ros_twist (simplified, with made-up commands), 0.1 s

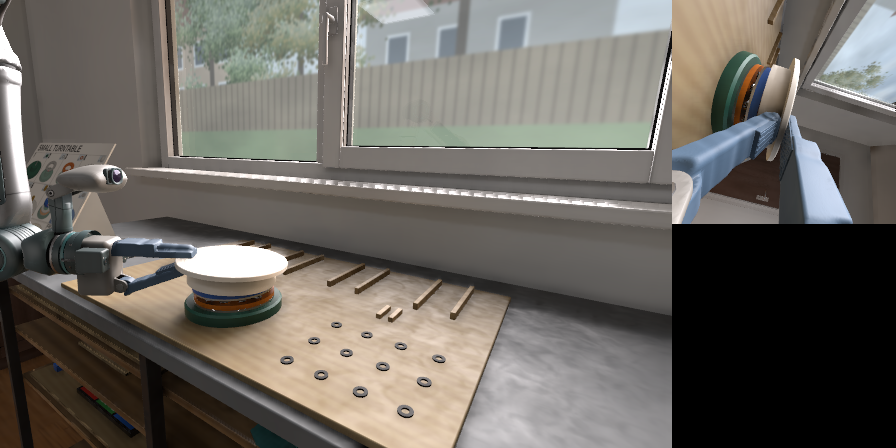R 440 -34 93, 43 -90 -4, 2 -3 100, 7. Camera 14 -411 251, 94 30 -19, 31 -95 3

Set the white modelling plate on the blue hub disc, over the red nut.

twist: {linear: {x: 0.006, y: -0.006, z: -0.016}, angular: {x: -0.11, y: -0.07, z: 0.00}}
gripper: {position: 0.000}
